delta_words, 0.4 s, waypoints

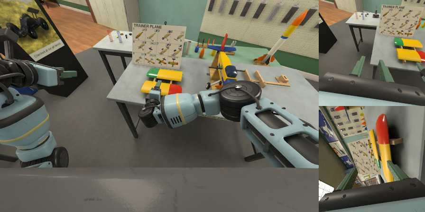R -1 418 429, 20 20 96, -4 98 -19, 85. L -347 242 342, 6 56 83, 97 17 -18, 39. Base. Head 0 53. Camera 523, 0 80 60, 100 0 0

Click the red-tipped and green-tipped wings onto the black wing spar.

R right 6 down 29 away 4 L right 0 B500500500
